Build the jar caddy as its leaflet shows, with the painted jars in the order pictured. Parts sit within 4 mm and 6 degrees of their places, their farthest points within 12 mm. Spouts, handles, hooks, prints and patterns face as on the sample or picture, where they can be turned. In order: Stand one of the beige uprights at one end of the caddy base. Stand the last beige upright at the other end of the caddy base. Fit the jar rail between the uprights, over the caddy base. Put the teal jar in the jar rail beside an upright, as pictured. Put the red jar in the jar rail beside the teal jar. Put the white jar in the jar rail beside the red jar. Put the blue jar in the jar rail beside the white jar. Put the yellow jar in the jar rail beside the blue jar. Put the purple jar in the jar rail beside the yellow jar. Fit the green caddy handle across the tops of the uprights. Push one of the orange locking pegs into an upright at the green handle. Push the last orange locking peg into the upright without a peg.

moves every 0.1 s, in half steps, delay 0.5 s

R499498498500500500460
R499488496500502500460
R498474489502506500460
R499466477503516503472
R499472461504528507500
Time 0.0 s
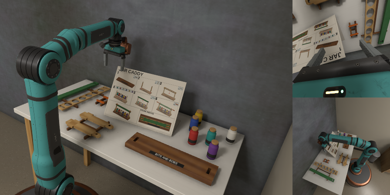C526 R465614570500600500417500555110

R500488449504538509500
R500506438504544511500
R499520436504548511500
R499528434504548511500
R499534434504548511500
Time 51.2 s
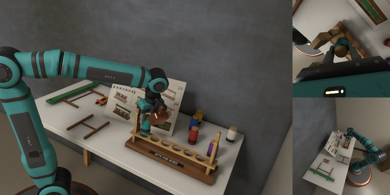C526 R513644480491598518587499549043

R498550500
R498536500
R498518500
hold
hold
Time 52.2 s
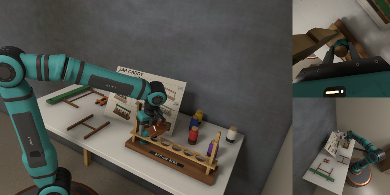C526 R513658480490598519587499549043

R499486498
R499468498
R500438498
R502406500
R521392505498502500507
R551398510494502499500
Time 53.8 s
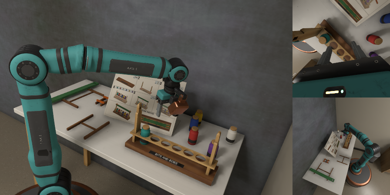C526 R537634485493599511588501547063

R578572517493502494500
R549566510
R523548506
hold
R500510500
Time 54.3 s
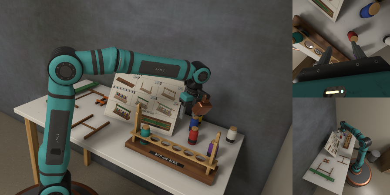C526 R568642492498600502589501545063

hold
hold
hold
R498514500
R496532501
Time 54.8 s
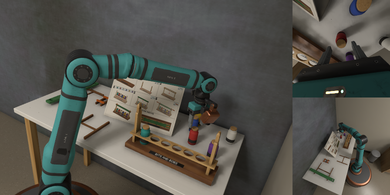C526 R577653494500600500589500545063

R496548501
R496554499
R498546500
R498536500
hold
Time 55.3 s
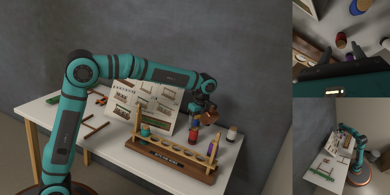C526 R577655494500600500589500545063

R498508500
hold
R498498500500500500460
R496496499500500500460
R496496499500500500460
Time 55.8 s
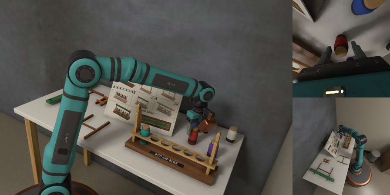C526 R576665494500600500590500545063

R498496500500500498460
R498496500500500498490
R498496500500500500490
R496496499500500500490
hold
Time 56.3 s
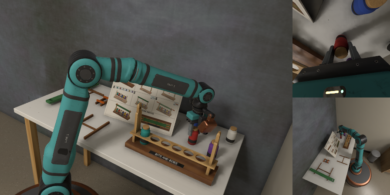C526 R576666494500600500590500545043

hold
hold
R498498500
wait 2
R498478500
R494456499
R478424491
R459404484
R433398472500498500500
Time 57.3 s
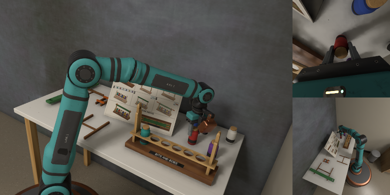C526 R576666494500600500589500545043

R412404463
R397418457
R388430453500498500500
R380442451500496500500
R376452450
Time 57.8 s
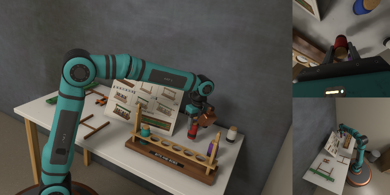C526 R573654492500600500589500545043

R373466447500496502500
R375482447
R388508453
R406530461500498500500
R436542474
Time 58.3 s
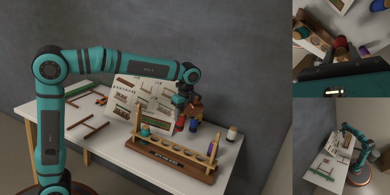C526 R551639483501600500589499546043

R464542485
R485528494
hold
hold
hold
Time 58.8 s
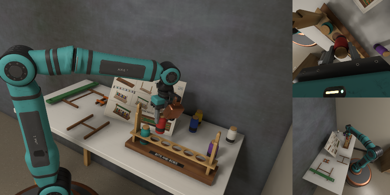C526 R528639473500600500588500548043

R497508497500498500500
R497520497
R497534497
R498544500
R498554500
R498560500
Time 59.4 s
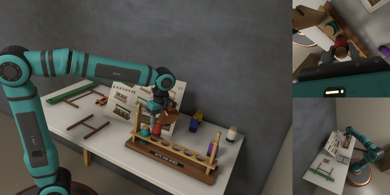C526 R525644472500600500588500548043

R497552497
R499536498
R498520500
hold
hold
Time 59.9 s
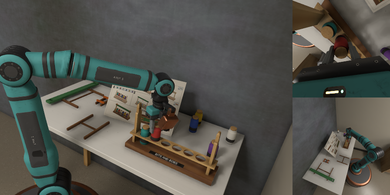C526 R525653472500600500587500549043

hold
R498500500500500500513
hold
hold
hold
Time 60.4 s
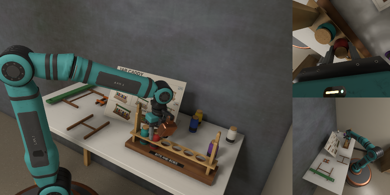C526 R525659472500600500587500549043

R496486499
R498466500
R500436500
R506408501
R527398507500500500507
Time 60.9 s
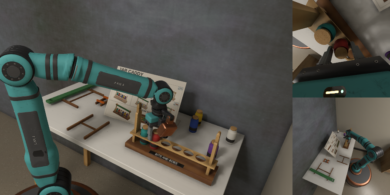C526 R525659472500600500587500549056

R562404515
R597426525500502500500
R622448533
R633466536
R639478538500502500500
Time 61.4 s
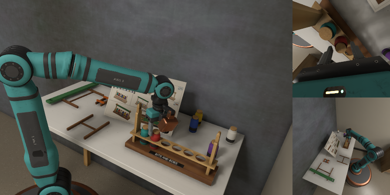C526 R526649472500600500587500549056

R643486538
R643492538
R643496538500502498500
R641502538
R641506538
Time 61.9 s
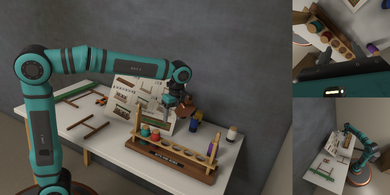C526 R547636478500600500588500548063

R641512538500502500500
R641518538
R639522538500504500500
R637528537
R635534537
